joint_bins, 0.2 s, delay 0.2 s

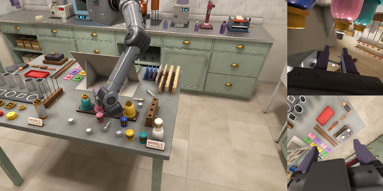R joints -12 137 12 102 -73 43 119, 425 -459 493, 0 0 -100, 0 -100 0, 94. L joints 64 58 -115 65 -55 92 -13, 350 334 159, -21 -97 -6, 98 -22 0, 32. Torso joints 754. Base. Camera 768 1131 751, -56 -58 -59, -72 69 0

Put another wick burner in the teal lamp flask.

128 128 128 128 128 128 128 255 122 172 152 173 124 70 140 86 128 128 128 128
